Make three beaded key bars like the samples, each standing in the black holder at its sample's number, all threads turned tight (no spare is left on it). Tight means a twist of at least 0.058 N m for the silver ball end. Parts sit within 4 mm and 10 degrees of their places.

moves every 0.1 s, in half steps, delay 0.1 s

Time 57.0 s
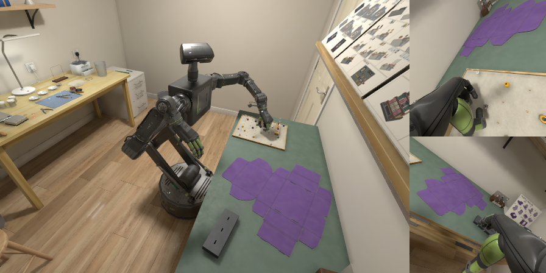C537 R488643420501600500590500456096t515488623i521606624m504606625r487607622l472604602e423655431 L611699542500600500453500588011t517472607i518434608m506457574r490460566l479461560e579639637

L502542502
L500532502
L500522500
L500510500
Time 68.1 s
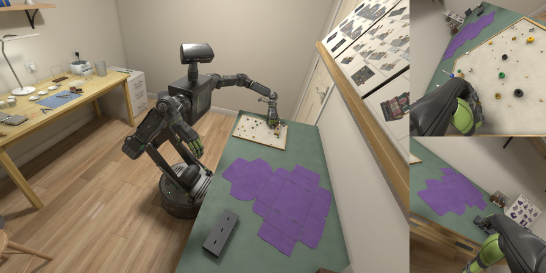C537 R488643421501600500590500456096t515488623i521606624m504606625r487607622l472604602e423655431 L631705572500600500503500600001t518466606i519443607m506456569r490460561l479461555e576643640

Lm500500497r500500497l500500498
Lm500500497r500499498l500499498
hold
L500494502m500499498r500499499l500499499
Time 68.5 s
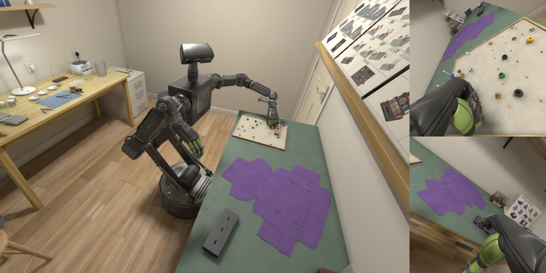C537 R488643421501600500590500456096t515488623i521606624m504606625r487607622l472604602e423655431 L631705572500600500503500600001t518466606i518443607m507456566r490460559l479460553e576643640

L500482502
L500464500t501496498i501504498m500500499r499499499l500499499
L502448498e499478504
L511434496500494500500e504474499
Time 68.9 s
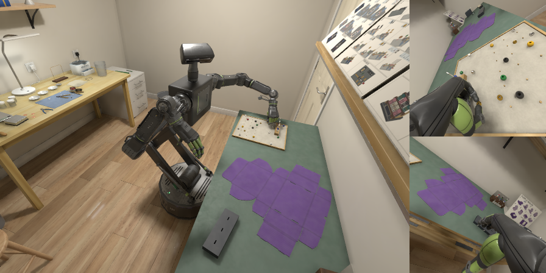C537 R489643421500600500590500456096t515488623i521606624m504606625r487607622l472604602e423655431 L631697572500600500503500600001t518466606i519443608m507456565r490459558l478458552e576641641

L524426495500486500500e505476497
L547434490500470500500e514480485
L569444485500458500500
L571456483500456500500
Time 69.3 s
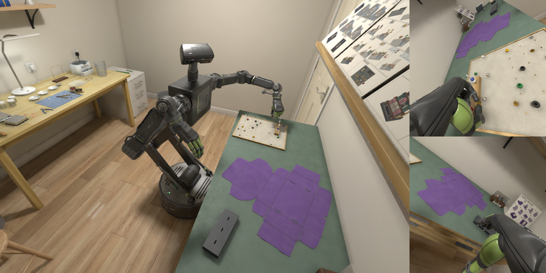C537 R488643421501600500590499456096t515488623i521606624m504606625r487607622l472604602e423655431 L641685570499600500483500599001t518466606i519443608m507456565r490458558l478458552e579636638

L558470488500464500500
L537484492500476498500
L517500498500488498500
hold
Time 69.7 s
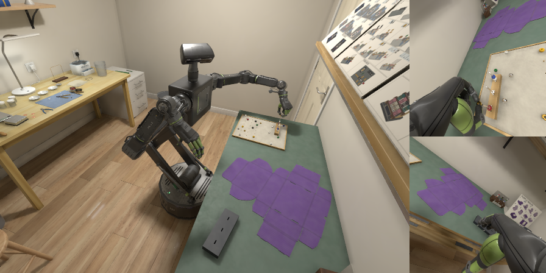C537 R489643420500600500590500456096t515488623i521606624m504606625r487607622l472604602e423655431 L649681568499600500465500594001t518466606i519443608m507456565r490458558l478458552e581635633

hold
hold
hold
L500498500
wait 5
L498498500
hold
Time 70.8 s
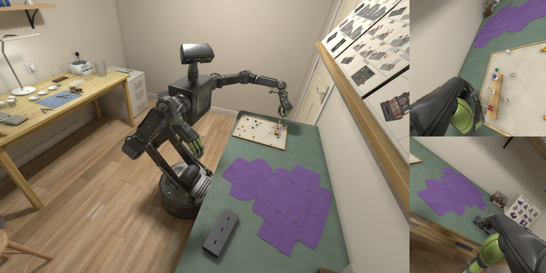C537 R489643421500600500590500456096t515488623i521606624m504606625r487607622l472604602e423655431 L649682568500600500465500594001t518466606i519443608m507456565r490458558l478458552e581635633

L498498502
hold
hold
L502508500
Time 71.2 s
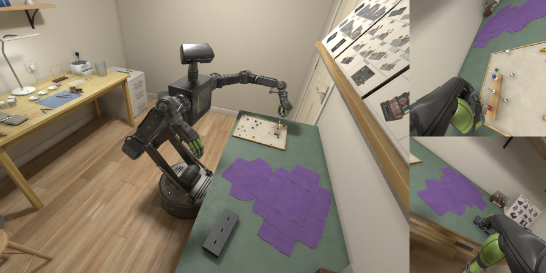C537 R489643421500600500590500456096t515488623i521606624m504606625r487607622l472604602e423655431 L649682568500600500465500594001t518466606i519443608m507456565r490458558l478458552e581635634

L502518498
L502522498
L500516500
L500508500
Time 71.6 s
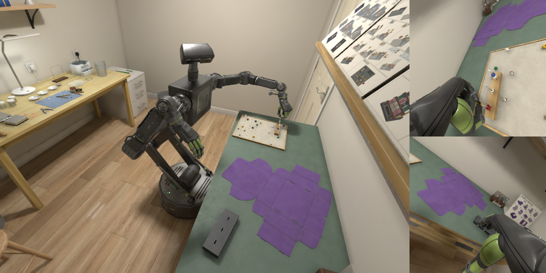C537 R489643421500600500590500456096t515488623i521606624m504606625r487607622l472604602e423655431 L650686568500600500465500594001t518466606i519443608m507456565r490458558l478458552e582637633

hold
hold
hold
L500512502
L500526502
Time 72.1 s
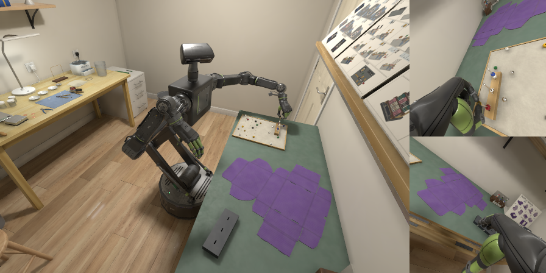C537 R489643421500600500590500456096t515488623i521606624m504606625r487607622l472604602e423655431 L650686568500600500465500594001t518466606i519443608m507456565r490458558l478458552e582637633

L500534502
L500532500
L500526500
L500516500
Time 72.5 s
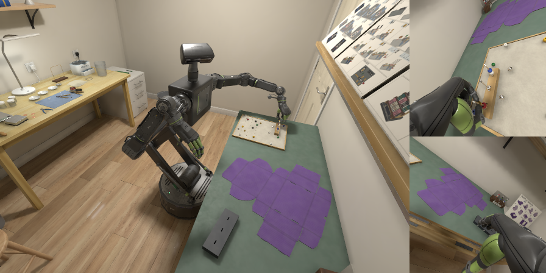C537 R489643421500600500590500456096t515488623i521606624m504606625r487607622l472604602e423655431 L650694568500600500465500594001t518466606i519443608m507456565r490458558l478458552e582640632

L498508500
hold
hold
L500498502t500496499i501504498r500499499
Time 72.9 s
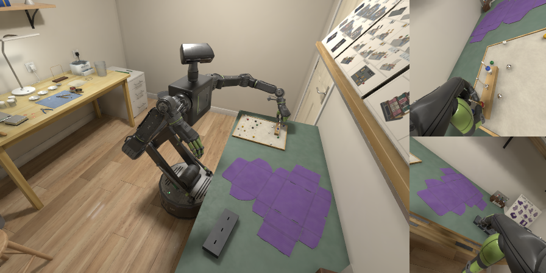C537 R489643421500600500590500456096t515488623i521606624m504606625r487607622l472604602e423655431 L650695568500600500465500594001t518466606i519443608m507456565r490458558l478458552e582641632

Lt500497499
Lt500499500i500501500r501500500
Lt500501500i499499500r500501501
Lt500503500i499496500
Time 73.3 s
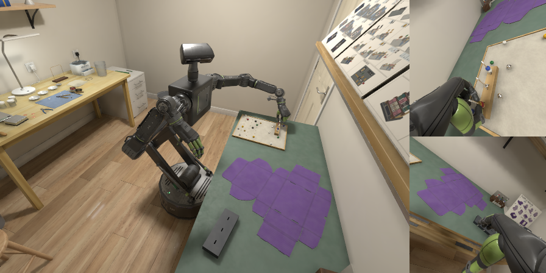C537 R489643421500600500590500456096t515488623i521606624m504606625r487607622l472604602e423655431 L650695568500600500465500594001t518466607i519443608m507456565r490458558l478458552e582641632

Lt500506500i499494500
Lt500505501i499492500m500501504r500500502l500501501
Lt500503500m500500506l501503503
Lm500500506r500501506l500501503
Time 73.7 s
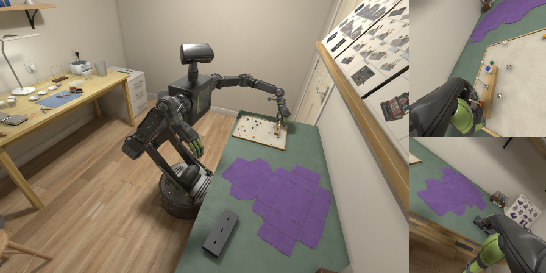C537 R489643421500600500590500456096t515488623i521606624m504606625r487607622l472604602e423655431 L650695568500600500465500594010t518472607i518436608m507456567r490459559l478459553e582641632

L500494502m500500505l500501502
L500476502r500500504l500500502
L498454500m500500502r500500502e499480504
L486440497500502500500l500500502e493472513
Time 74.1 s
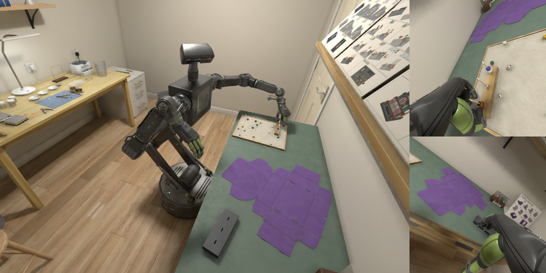C537 R489643421500600500590500456096t515488623i521606624m504606625r487607622l472604602e423655431 L650691568500600500465500594012t518472607i517434608m507456573r490460565l478461557e582639633

L470438495500506500500m500500501r500500501
L443462491500512500500l500500502
L418490484500520500500
L404510481500524500500l501500501
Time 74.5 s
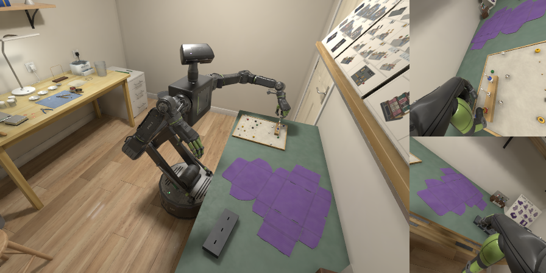C537 R489643420500600500590500456096t515488623i521606624m504606625r487607622l472604602e423655430 L639683566500600500473500596012t518472607i517434608m507456574r490460566l478461559e578636639

L398514479500526502500l501500501
L396516479500526502500
L396516479500526502500
L396518479500526502500e481494522
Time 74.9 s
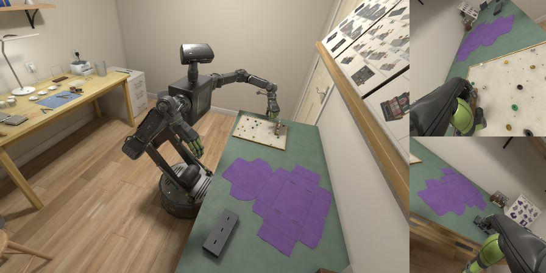C537 R488643421500600500590500456096t515488623i521606624m504606625r487607622l472604602e423655430 L617686561500600500492500600012t518472607i517434608m507456574r490460566l479461560e572637646

L396518479500524502500
L396516479500524502500
L398518479500526502500
L400514480500526500500
